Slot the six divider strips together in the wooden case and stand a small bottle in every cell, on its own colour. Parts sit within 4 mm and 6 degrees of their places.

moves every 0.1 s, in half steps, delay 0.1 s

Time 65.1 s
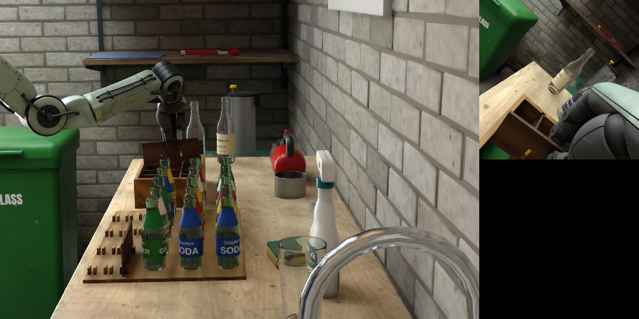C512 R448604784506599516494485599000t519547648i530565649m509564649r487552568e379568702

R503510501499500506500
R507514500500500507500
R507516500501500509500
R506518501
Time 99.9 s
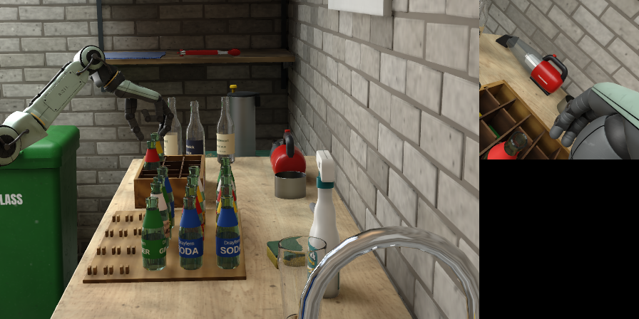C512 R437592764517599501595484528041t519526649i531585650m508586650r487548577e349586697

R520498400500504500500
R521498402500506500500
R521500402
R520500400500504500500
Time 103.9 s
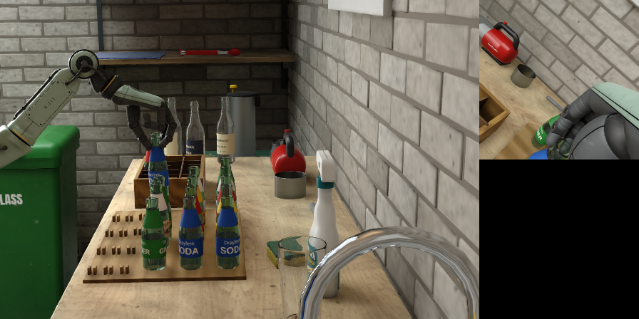C512 R446589712520598501596480520016t520538648i532572650m508574649r487550569e345592677

R474464594497496499500
R474464594497496499500
R474464594497494499500
R474462594
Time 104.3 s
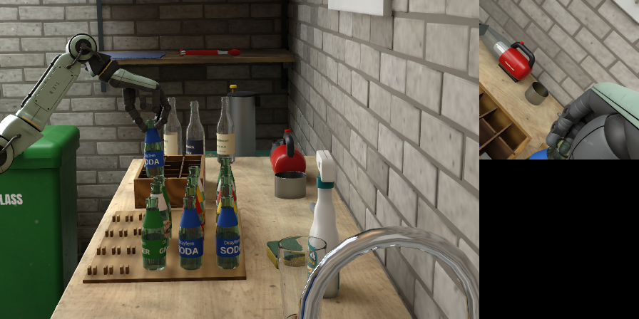C512 R440580736521598499595480524016t520538648i532572650m508574649r487551567e350589688

R474466594500496500500
R476480593497494499500
R479498587497494499500
R486520556499496498500
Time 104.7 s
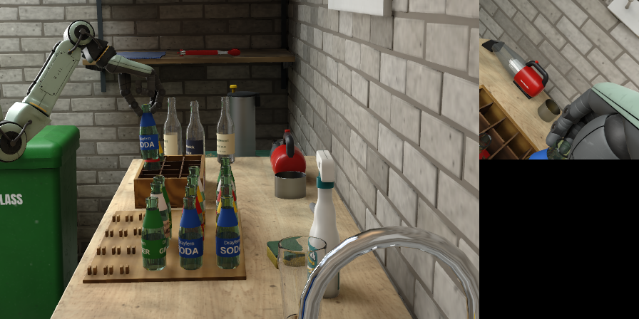C512 R435574757521598497594480528016t520538648i532572650m508574649r487551567e353583702

R492534521
R497524502
R499508498
R500500500500498500500
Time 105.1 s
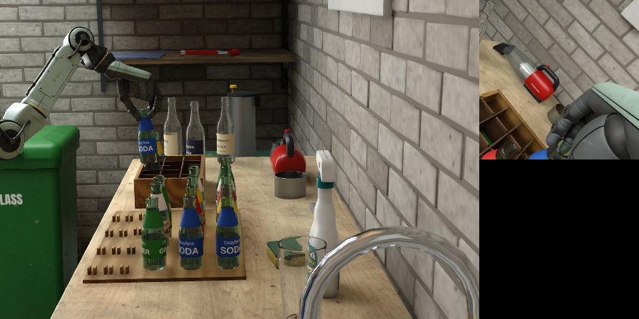C512 R432579765522598497593480530016t520538648i532572650m508574649r487551567e350584703

R500500500
hold
R499500498
R497516499502500496500
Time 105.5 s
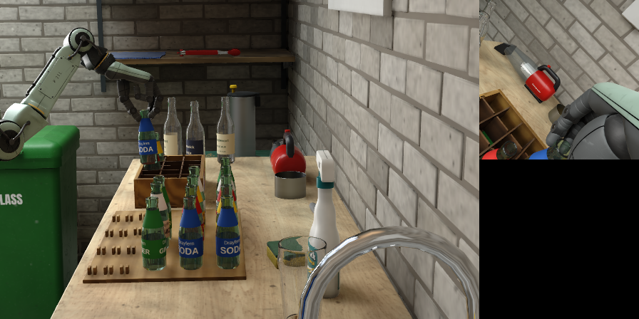C512 R432579765522598497593480530016t520538648i532572650m508574649r487551567e350584703

R495534503502500492500
R495538503
R497530502
R497520502
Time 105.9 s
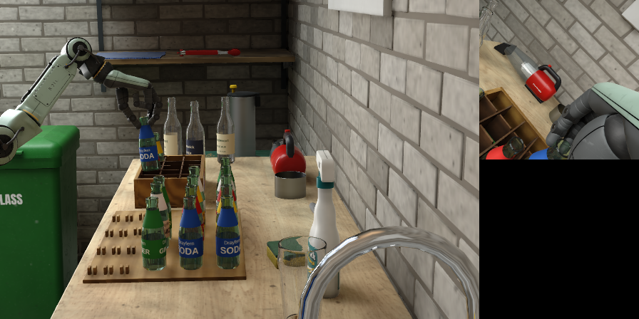C512 R432585765525597498592477530016t520538648i532572650m508574649r487551567e346586699

R499510503
R502514499501500502500
R507526493503500505500
R515546486509500511500t504519494i497489496m500492497
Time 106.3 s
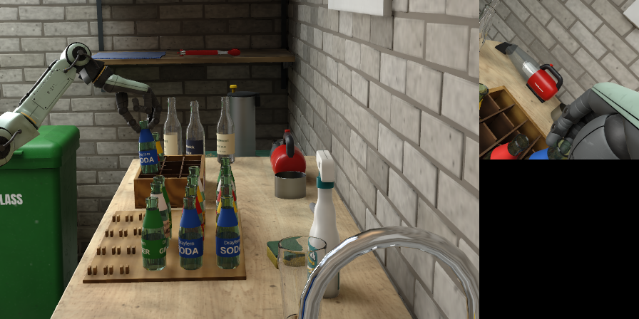C512 R432587766526597498592476530015t519539648i532572650m508574649r487551567e345587698

R520570483512500516500
R518572487510500513500
R507548493506500506500
R500526496
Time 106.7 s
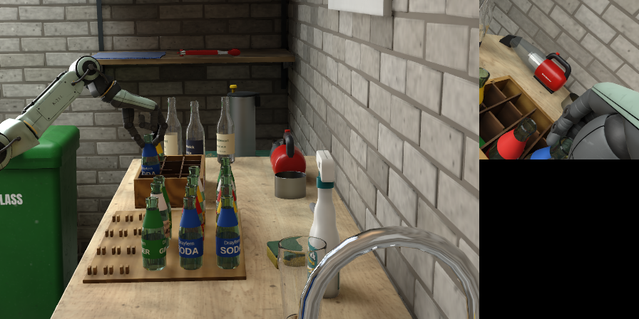C512 R435599763517598506594482528015t520539648i531572650m508575649r487551567e345589693

R498510497t502517495
R497504499
hold
hold
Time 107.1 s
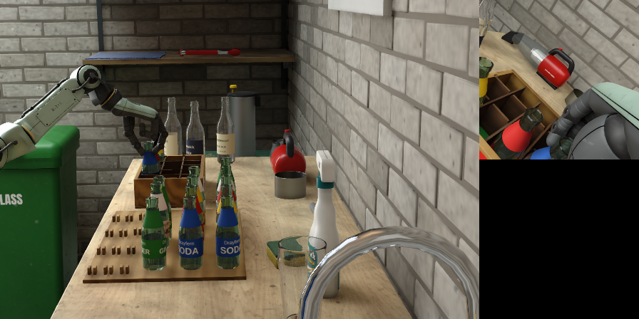C512 R434603763516598506594483528015t520539648i531572650m508575649r487551567e344590691

hold
hold
hold
R503500501499500503500
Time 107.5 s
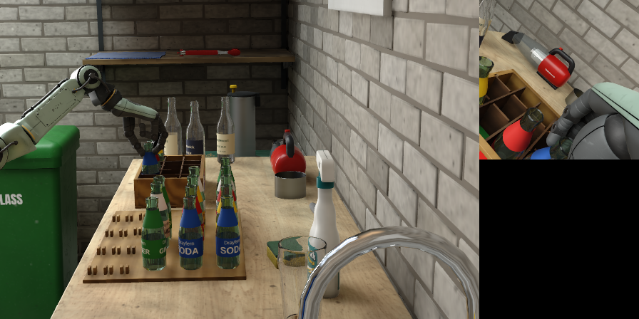C512 R435603763516598506594483528015t520539648i531572650m508575649r487551567e344590691

R503504501
R501506502497500502500
R498504501
hold
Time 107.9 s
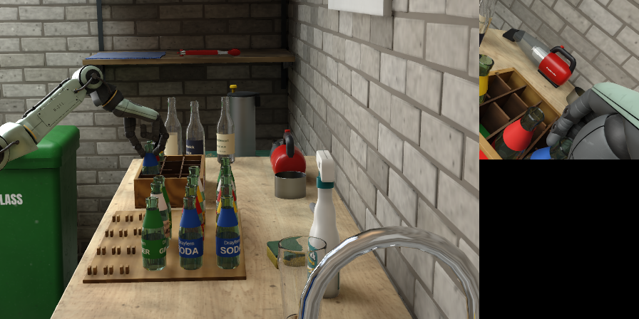C512 R435604763515599505595485529015t520539648i531572650m508574649r487551567e344589692

hold
R500502500
hold
Rt501514496i498492497m500494498
R500500500t500505499i499497499m500498499
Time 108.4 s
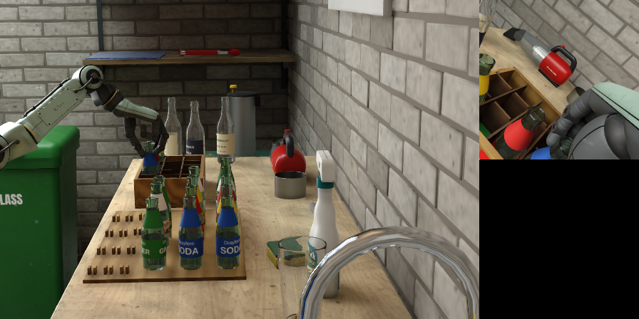C512 R435604763515599505595485529015t520539648i531572650m508575649r487551567e344589692

Rt500499500i500501500m500501500
R500498500
Rt500499500i500501500m500501500
R500496500m500501500
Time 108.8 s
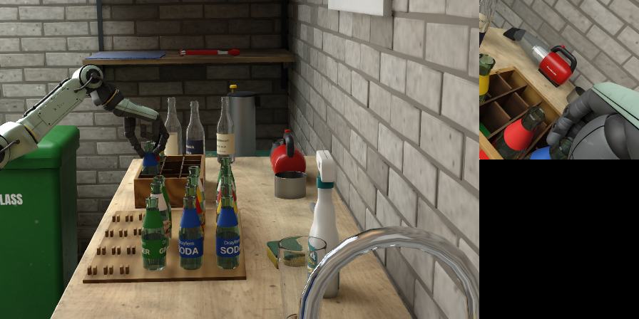C512 R435604763514599505595485529019t520537648i531574650m508576650r487551567e345589692

R500490500t500497500i500503500m500503500
R500474500t500493500i500509500m500507500r500499504
R502460496t500489500i500513499m500510500r500497507
R513454475t500492500i500509499m500507500r500498509
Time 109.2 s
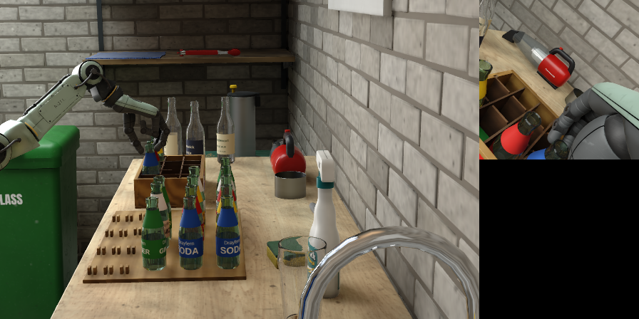C512 R435600763515599505595485529029t520532649i531580650m508581650r487550569e345589693

R524458452500502500500i500504500r500499507
R535472428500504500500r500500505
R544488411500506500500r500500503
R548496406499506498500r500500502
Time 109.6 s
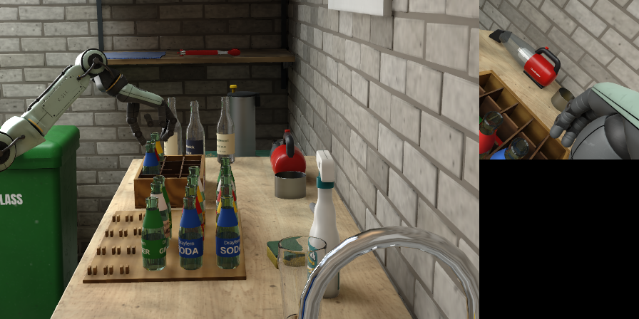C512 R440593753515599505595484527041t519526648i531586650m508586650r487549577e349588691

R548498406499506498500
R545498406499506498500
R546496408501506497500
R548496406501506497500
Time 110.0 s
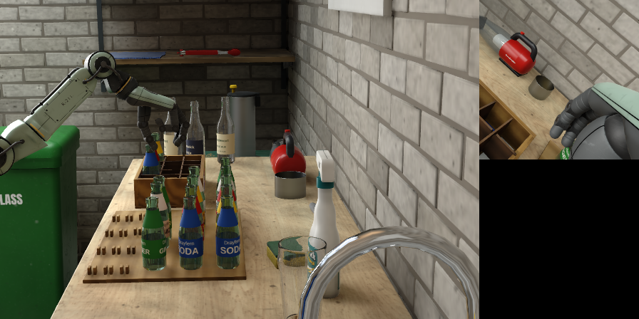C512 R452592729516599504596483522041t519526648i531586650m508586650r487549579e351589684

R548496406499506498500
R548496406499506498500
R546496408499506498500
R544496409499506498500
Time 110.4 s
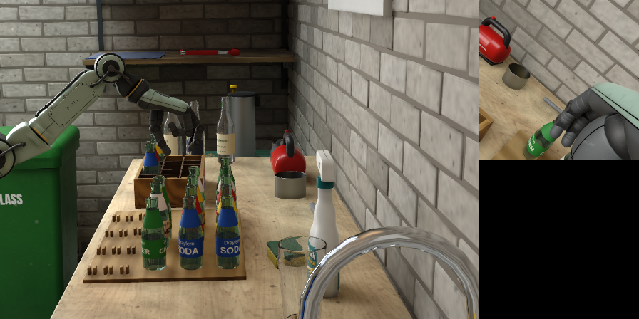C512 R462591708517598504597482518041t519526648i531586650m508586650r487549579e355589677

R544498411501504497500
R533504432501504497500
R520510457
R509508480
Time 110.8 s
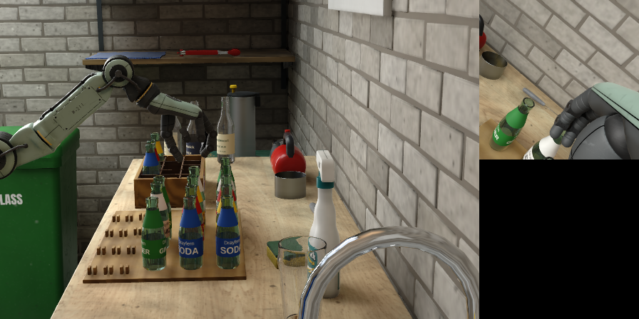C512 R470591692518598504597481516041t519526648i531586650m508586650r487549579e359587672

hold
hold
R498514501499502498500t500501500i500498500m500499500
R498528501t500505500i500495500m500496500
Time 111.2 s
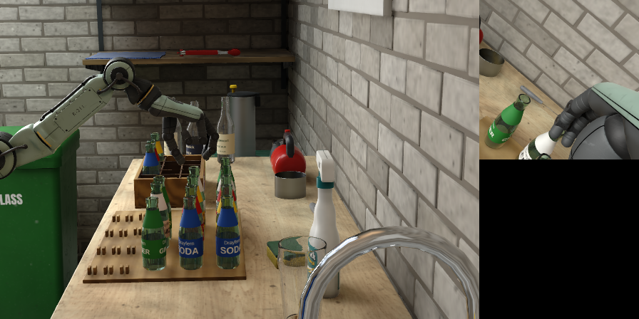C512 R471592690519598503597481515041t519526648i531586650m508586650r487549579e360587671

R498534501i500495500
R499532503t500504500i500495500m500496500
R498532501t500504500i500494500m500496500
R498526501i500495500m500496500
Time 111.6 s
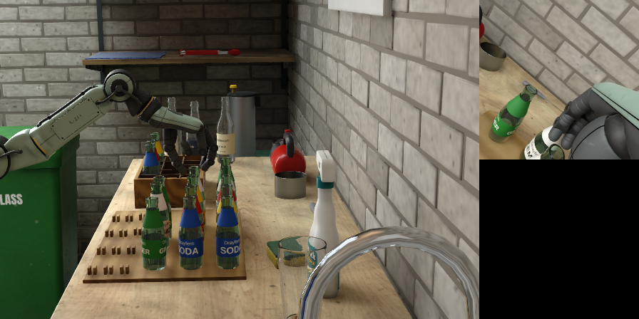C512 R471599690519598503597480515032t520530648i531581650m508582650r487549579e356589671

R500514500t500504500i500494500m500496500
Rt500504500i500494500m501496500
Rt500504500i500494500m501496500
Rt500504500i500494500m500496500
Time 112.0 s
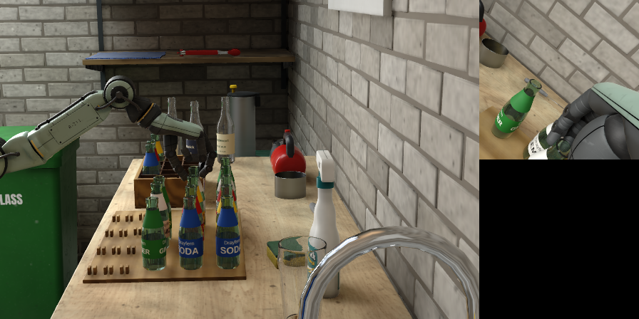C512 R471603690519598503597480515021t520535649i531574650m508577650r487549579e354590670

Rt500499500i499500499m500495500
Rt500501500i499497499m499500500
Rt501509498i499494498m500497499r500500499
Rt501517495i499491497m500495497r500500496
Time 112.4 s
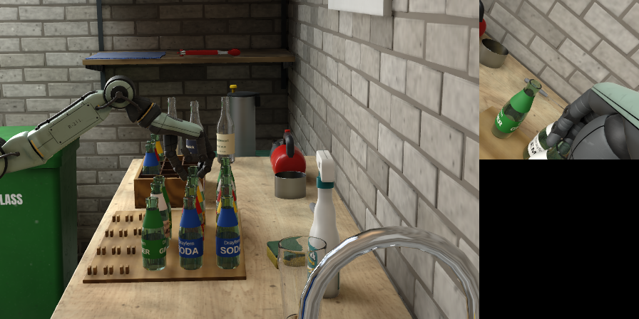C512 R471603690519598503597480515019t520534649i531572650m508574650r487549579e354590670

R500496500i499492498
R499478503t501516496i498491498m500494498r500500496
R494460509500500500500i498491497m499493497r500500497
R473458536500498500500t502518495i498489496m499492497r500500497
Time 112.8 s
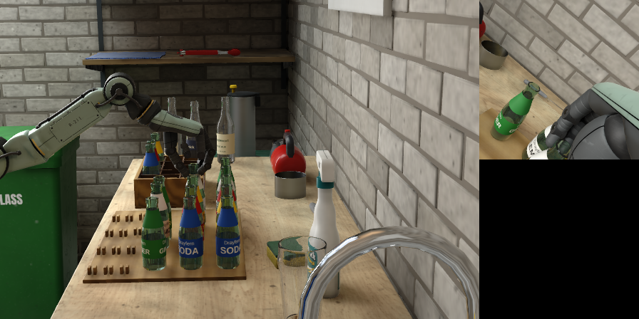C512 R471600690519598503597481515016t519537648i531571651m508574650r487549575e355589670

R455462564502496499500t502516495i498490496m499493497r500501497
R447466578502494499500t503519494r500501497
R446468579502494499500t503521494i498490497m500492497r500501497
R444470577504494500500r500501497
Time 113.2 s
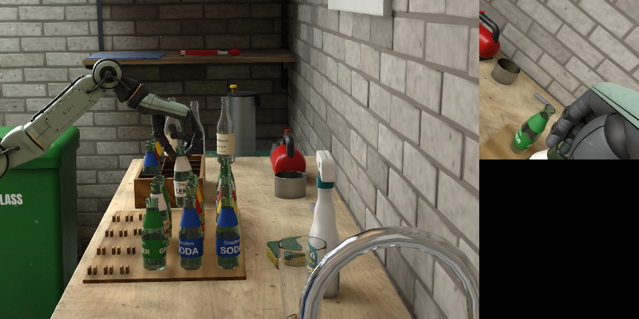C512 R463592702520598504596479517016t519537649i531570650m508573649r487550572e353590674

R446470576504492500500r500501497
R447468578503492501500i498488496
R447468578503494501500
R447468578503494498500
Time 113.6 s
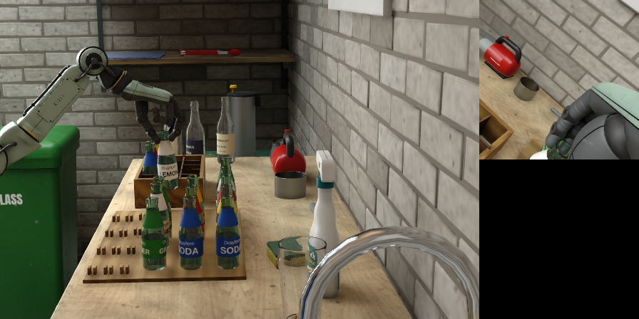C512 R449585722521598507595478522015t519537649i532570650m508573649r487551568e349591679

R447470578503494498500
R446470576503494501500
R449472572503494501500
R463488554503494501500
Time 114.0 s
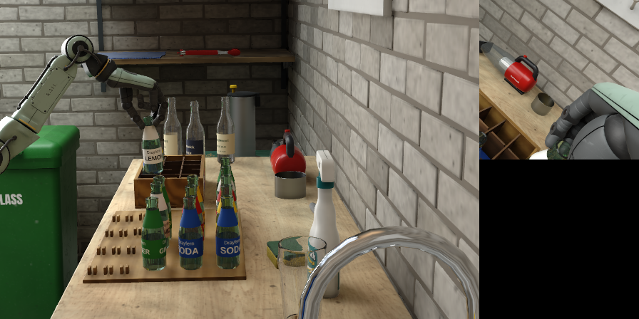C512 R439579737521597510594477525015t519537649i532570650m508573649r487551568e347590685

R478508533503496501500
R491510513
R498502501
hold
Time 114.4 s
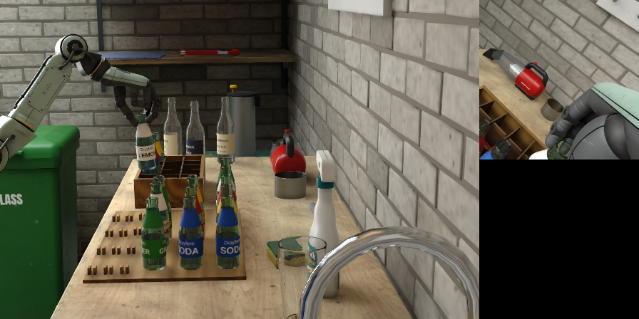C512 R433579746521597512593476527015t519537649i532570650m508573649r487551568e346590687

hold
R497518499505498497500
R494534499508498495500
R493538497
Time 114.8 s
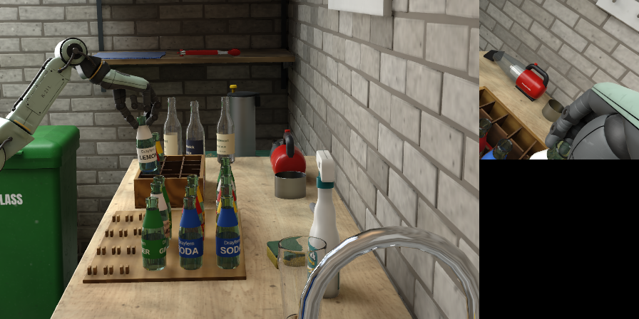C512 R433582746522596514593474527015t519537649i532570650m508573649r487551568e344591686

R498530497
R499520498
R499512498
R501512502498500501500
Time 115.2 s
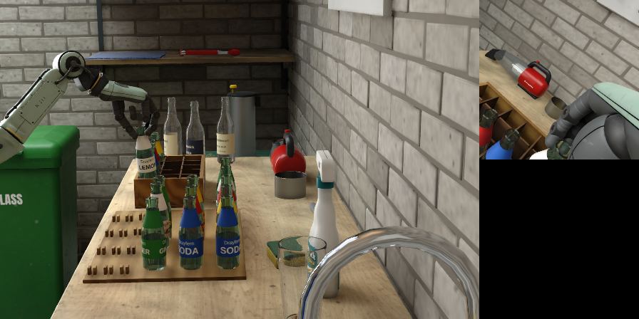C512 R432588745523596516592473527015t519537649i532570650m508573649r487551568e339593681

R506518506495500503500
R513534513489500509500
R516550518487500513500
R512554516489500509500
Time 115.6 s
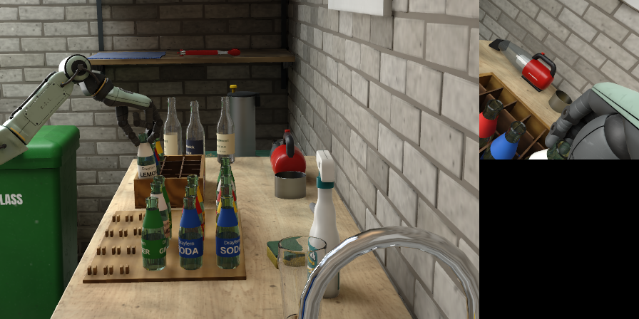C512 R434592746520597512593478528015t519537649i532570650m508573649r487551568e340592683

R505546508493500504500
R498528501
R496512498
hold
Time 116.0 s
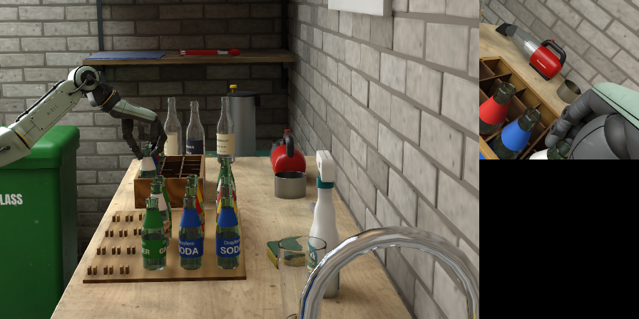C512 R435603748515599506594484529015t519537649i532570650m508573649r487551568e341592684

hold
Rt503515496i497491497m500494498r500501500
Rt501505499i499497499m500498499
R500498500t500499500i500501500m500501500r500499500
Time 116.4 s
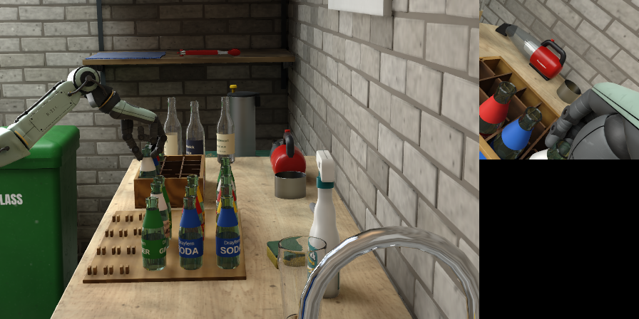C512 R435603748515599506594484529016t519537649i531570650m508574650r487551568e341592684

R500496500r500499500
R500496500i500501500m500501500
R500492500t500500499m500501500
R500476500t500498500i500503500m500503500
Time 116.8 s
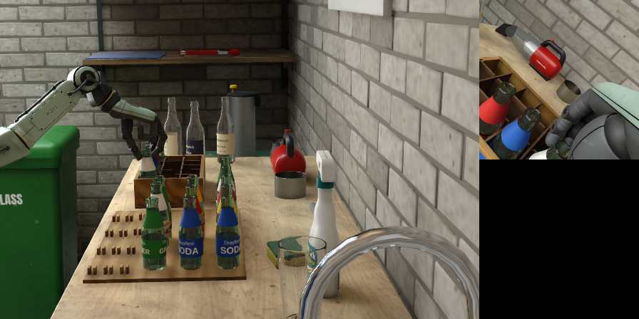C512 R435602748515599506594484529020t519535649i532572651m508575650r487550568e341592684

R501460497t500494499i500508499m500507499r500499503
R510454478500504500500t500491500i499513499m500510500r500499506
R521458454500506500500t500492500i499512499m500509500r500498509
R532472430500506500500t500496500i499507500r500499507
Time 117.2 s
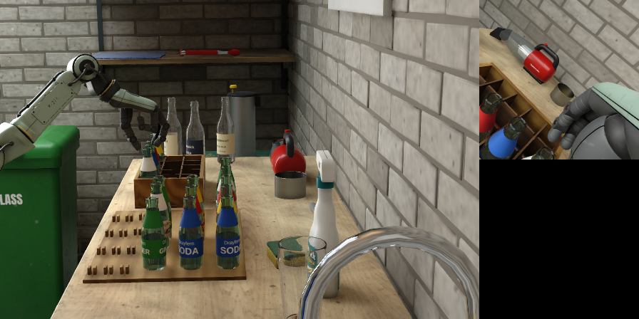C512 R437594745516599506595483527035t519528648i531582650m508584649r487549572e344591685

R539490415500508500500m500501500r500499506
R542498408500510500500
R542498408499510498500r500500502
R542498408497510499500
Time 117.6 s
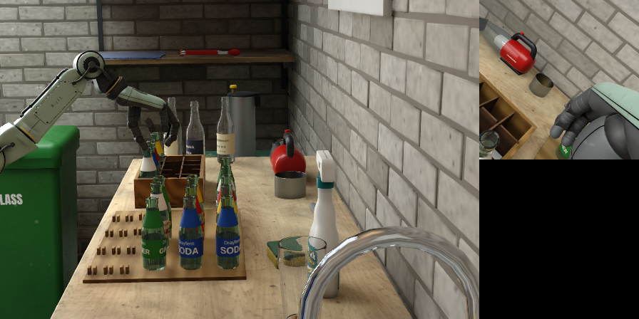C512 R445591726516599505596483521041t519526648i531586650m508586650r487548579e346591681

R542498408497510499500
R543498410499510498500
R541498411499510498500
R540498409499510498500
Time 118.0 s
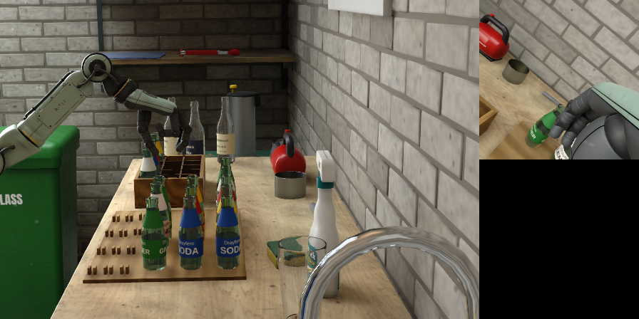C512 R455591706517599504597483514041t519526648i531586650m508586650r487548579e349591676

R542498408499510498500
R542498408499510498500
R542498408499510498500
R540500409499510498500
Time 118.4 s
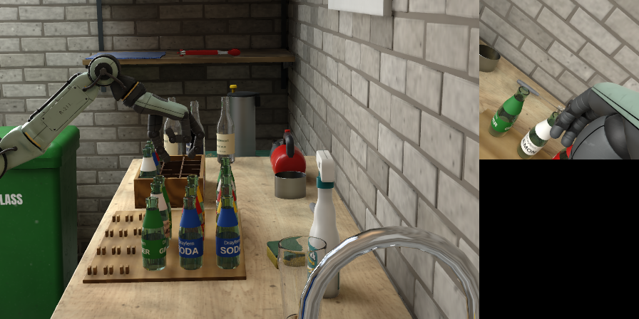C512 R464591685518598502598482507041t519526648i531586650m508586650r487548579e354590671

R539498415498510497500
R528506435499508498500
R518512461499506498500
R508508483
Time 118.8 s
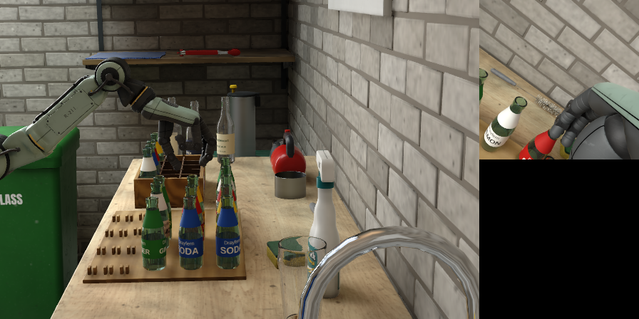C512 R472592668519598501598481501041t519526648i531586650m508586650r487548579e359588665

hold
hold
hold
R500500500
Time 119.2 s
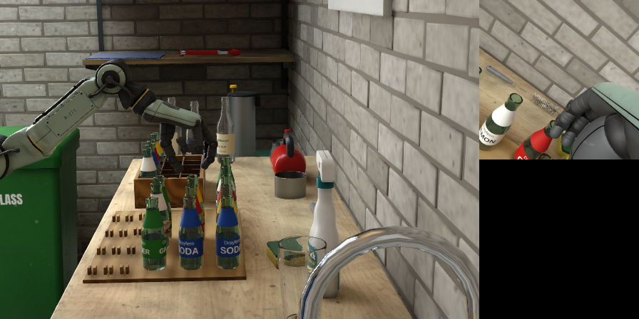C512 R472592667519598500598481500041t519526648i531586650m508586650r487548579e359588665

R500508500t500503500i500497500m500497500
R498520501t500504500i500495500m500495500
R498528501
R498534501t500503500i500495500m500495500
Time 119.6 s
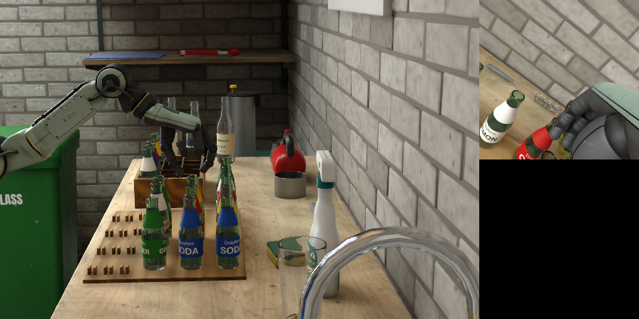C512 R472594667519598500598481500036t519528648i531584650m508584650r487548579e358588665

R498534501t500503500i500495500m500495500
R498530501i500495500
R500520500t500503500i500495500m500495500
R500510500t500503500i500495500m500495500
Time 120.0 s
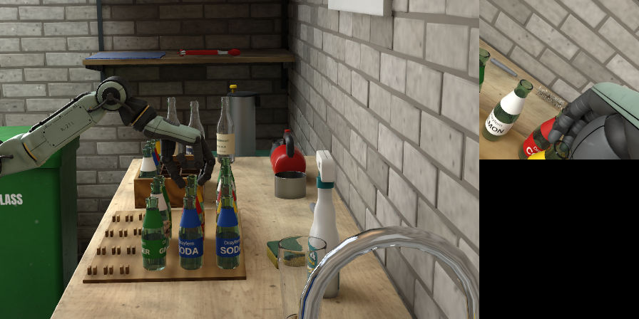C512 R472601667519598500598481500027t519532648i531578650m508578650r487548579e354590665

Rt500503500i500495500m500495500
Rt500504500i500495500m500495500
Rt500499500i500497500m500501500
Rt501507499i499497499m500497499r500500499
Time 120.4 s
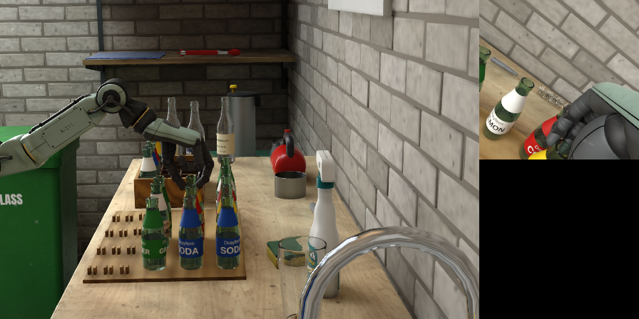C512 R472603667519598500598481500019t519534649i531572650m508573650r487548579e354590665

Rt502515496i499494498m500494497r500500497
Rt502518495i498493497m500492496r500500496
Rt501513496i499494497m500494497
R499486503t501514496i499492497m499492497r500500497
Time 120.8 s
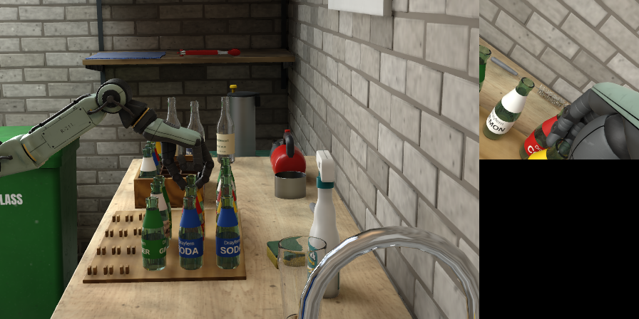C512 R472603667519598500598481500017t520536648i531572650m508572650r487548577e354590665

R499464506i499492498r500500497
R495450527498496501500t502515496r500500497
R488448560498494501500t502517496i498492498m500492497r500501497
R484448583498492501500t502519495i498490497m500491497r500501497
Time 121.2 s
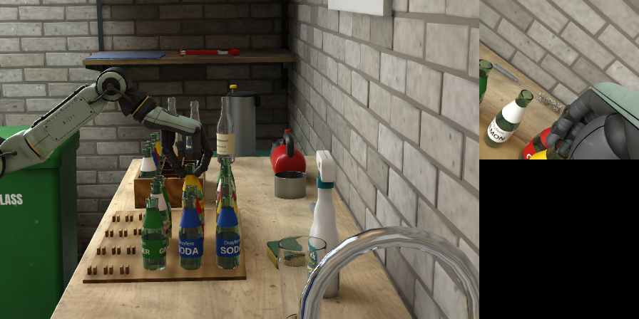C512 R471595671519598500598481502016t519536648i531571650m508571649r487548573e356589666

R483450591498492501500t502520494r500501497
R482450589497492499500r500501497
R482448589499490498500m499491496
R481450587500490500500
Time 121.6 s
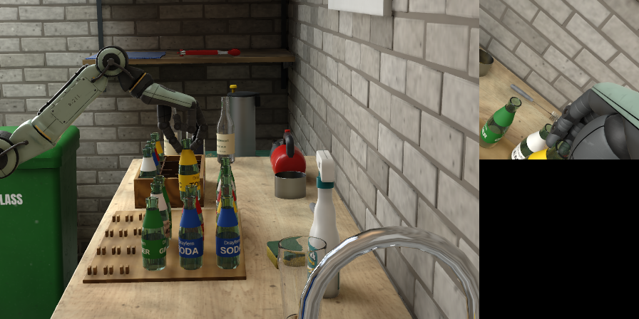C512 R467584691519598499598481509016t519536648i531571650m508571650r487550569e360587672

R483450586498492501500r500502499
R482450589498492501500
R483450591500490500500
R483452591500490500500
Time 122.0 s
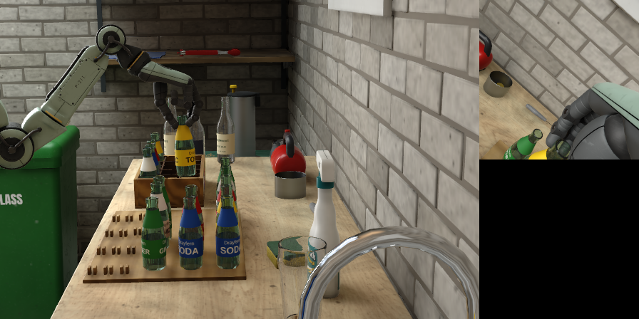C512 R464573711520598499597481515016t519536648i531571650m507571650r487552568e365584681

R482456592498492501500
R482462592497492499500
R481470594499490498500
R480480600500490500500
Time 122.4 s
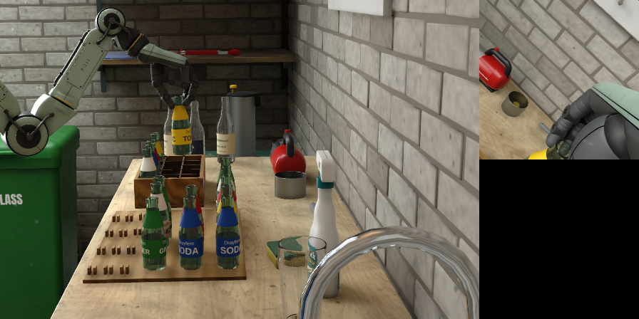C512 R460564732520598499596481522016t519536648i531571650m507571650r487552568e370579692

R480492600498490501500
R482500599497490499500
R480508600499492498500
R479516598500492500500
